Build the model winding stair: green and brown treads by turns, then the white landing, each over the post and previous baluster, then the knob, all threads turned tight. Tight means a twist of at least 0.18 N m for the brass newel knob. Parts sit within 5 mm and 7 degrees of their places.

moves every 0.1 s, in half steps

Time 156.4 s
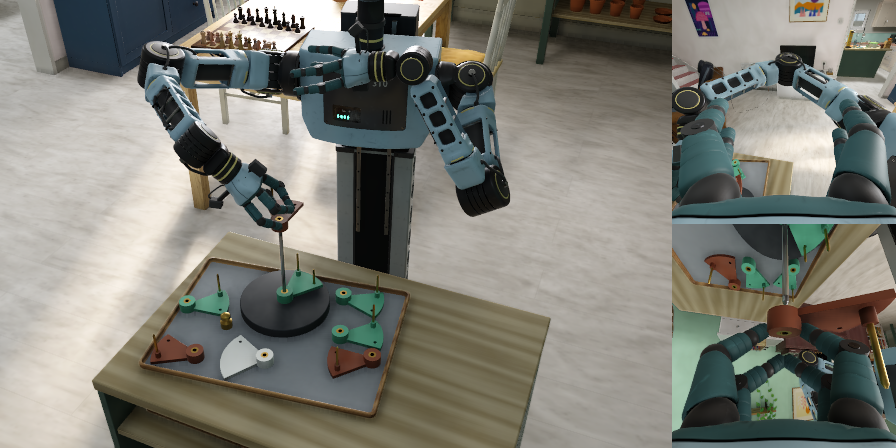C536 R470705542570571499502500600026t519479630i519521630m481505625r481495625e402658613 L482650591403513522522502597112t519566631i519434631m481434631r481566631e574707565

Re506534499 L503548503e500550500
Re506532499 L503546503e500548500
Re506530499 L501542502e500544500
Re507526498 L501534502e500536500
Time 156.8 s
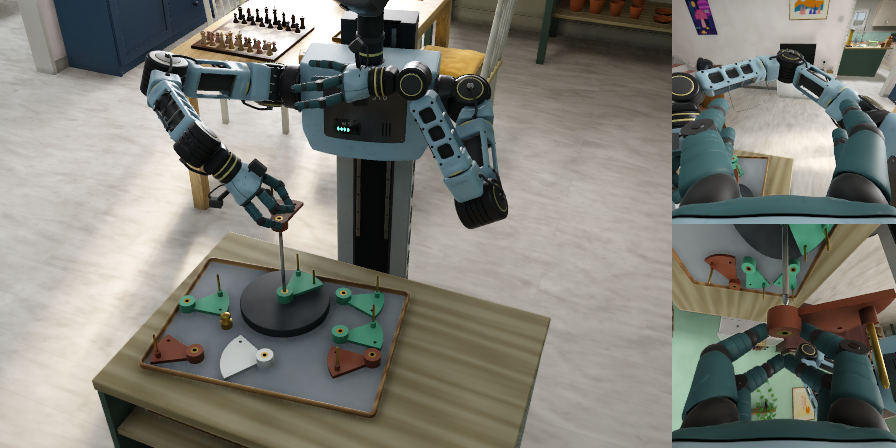C536 R470705542570571499502500600026t519479630i519521630m481505625r481495625e403664614 L482658591403513522522502597112t519566631i519434631m481434631r481566631e574715565

R503500503 L501526502e500528500
hold
hold
hold
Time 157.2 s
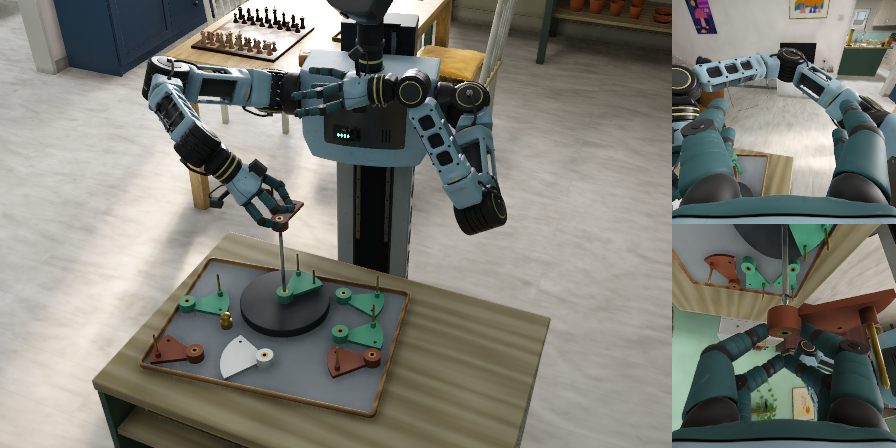C536 R471705542571571499502500600026t519479630i519521630m481505625r481495625e403666614 L482662591403513522522502597112t519566631i519434631m481434631r481566631e574719565

hold
Re501508494
Re498518493
Re496524493
hold
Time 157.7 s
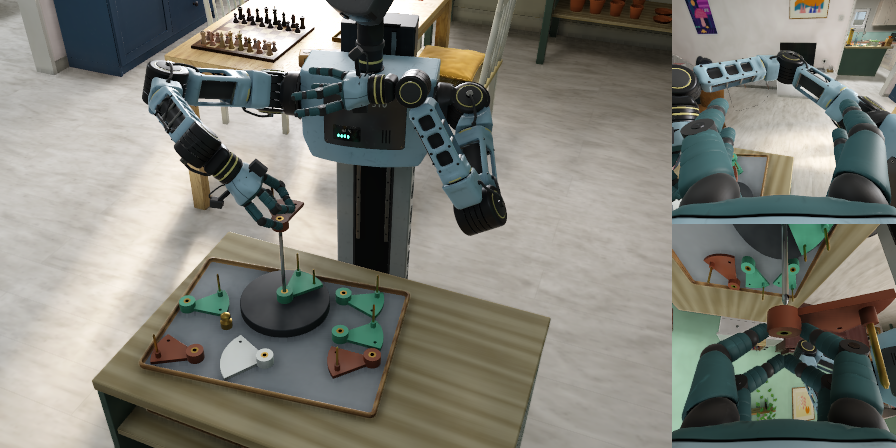C536 R471705542570571499501500600026t519479630i519521630m481505625r481495625e402668614 L482662591403513522522502598112t519566631i519434631m481434631r481566631e574719565

hold
hold
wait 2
L501498502
Re499500496 L501492502e501494502
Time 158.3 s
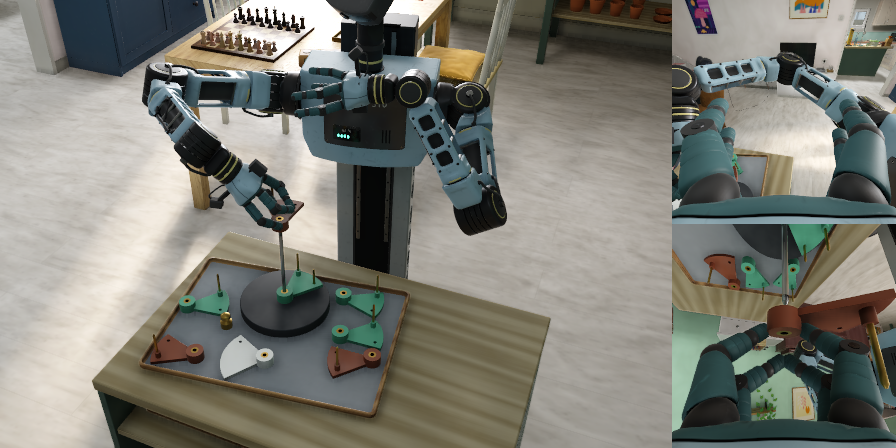C536 R471705542571571499502500600026t519479630i519521630m481505625r481495625e402669613 L482662591403513522522502598112t519566631i519434631m481434631r481566631e574719565

R501500502e499494496 L501482502e501484502
Re497484495 L503470503e501474502
Re499476496 L503462503e502464500
Re499466496 L503456503e502458500
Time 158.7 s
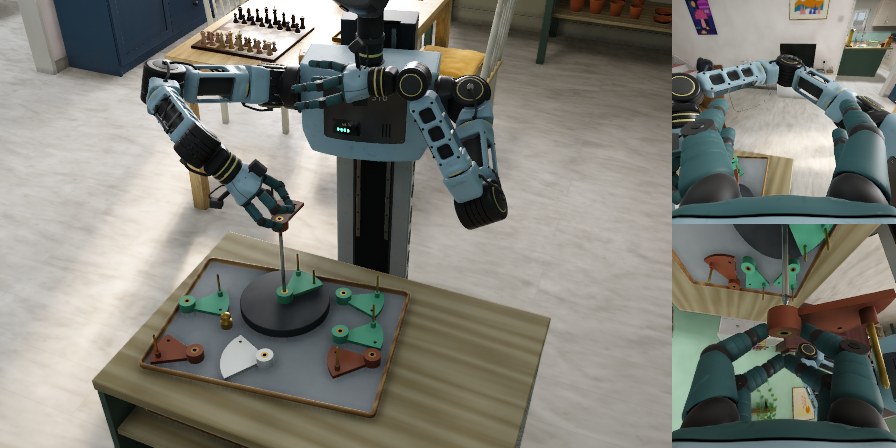C536 R471705542571571499502500600026t519479630i519521630m481505625r481495625e401667613 L482658591403513522522502597112t519566631i519434631m481434631r481566631e573715565

Re501460496 L501452502e502454500
Re501454494 L502450500e501452502
Re503454495 L501450502e501452502
Re504456493 L503454503e502456500
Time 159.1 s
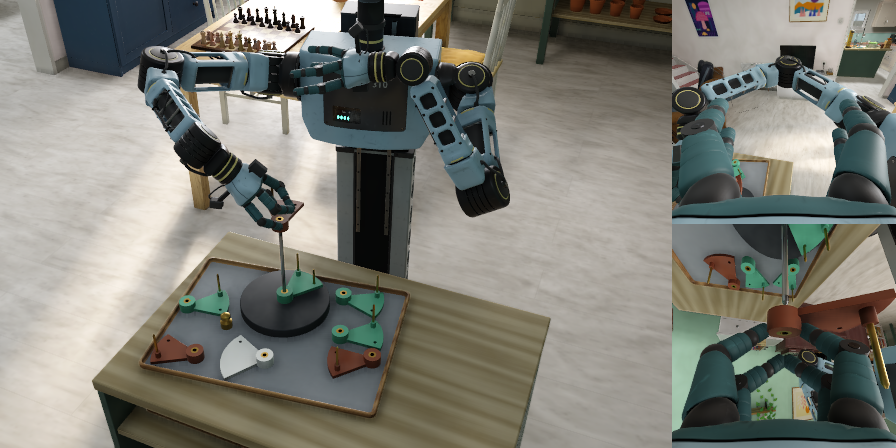C536 R471705542571571499501500600026t519479630i519521630m481505625r481495625e401660613 L482649591403513522522502597112t519566631i519434631m481434631r481566631e574707565

R502498500e504462493 L503458503e502462500
Re504468493 L503466503e500468500
R501496502 L502474500e500478500
R501496502500500502500
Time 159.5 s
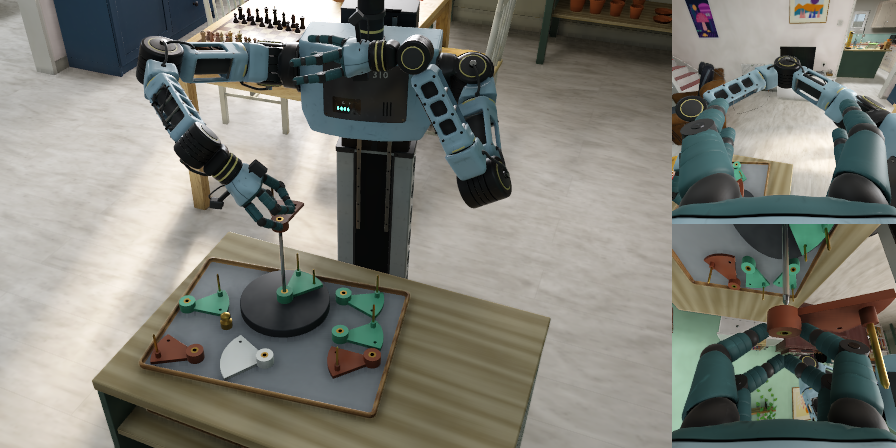C536 R471705542571571499501500600026t519479630i519521630m481505625r481495625e402655612 L482644591403513522522502598112t519566631i519434631m481434631r481566631e574701565

hold
R501498502
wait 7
Ri500453464 L503500503
R501496502 L503506503
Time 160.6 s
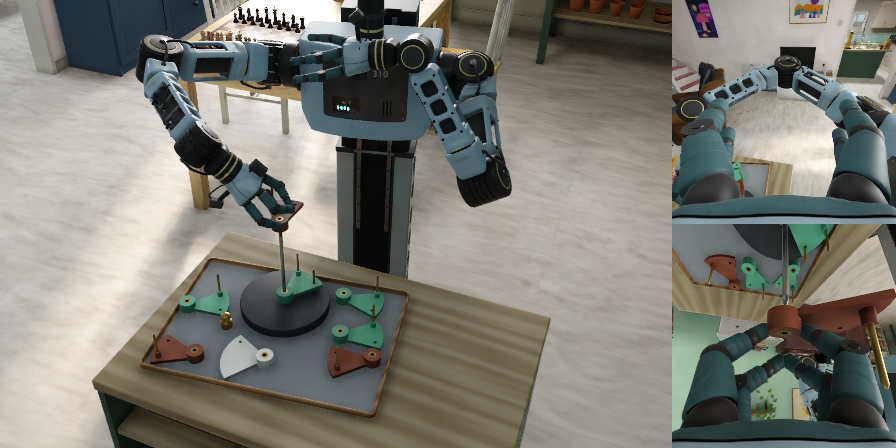C536 R471705542570571499501500600026t519479630i519521630m481505625r481495625e402654612 L482643591403513522522502597112t519566631i519434631m481434631r481566631e574700565

Re502510499 L503514503e502516500
Re502518500 L501524502e500526500
Re504526501 L501534502e498536500
Re504528501 L501540502e498542500
